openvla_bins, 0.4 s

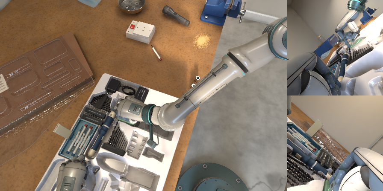R -86 78 696, -36 26 89, -86 -47 -21, 0, tips 21 45 80, 18 49 119, 6 37 88, -8 32 78, -20 32 71. L -187 229 627, 5 -1 100, -10 100 2, 0, tips 22 -45 80, 18 -50 119, 6 -36 86, -9 -32 78, -20 -32 71. Camera 738, -2 -44 -90

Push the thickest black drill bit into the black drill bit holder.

126 128 130 128 128 128 0 128 128 128 128 128 128 128 128 128 128 128 128 128 128 128 128 128 128 128 128 128 0 128 128 128 128 128 128 128 128 128 128 128 128 128 128 128
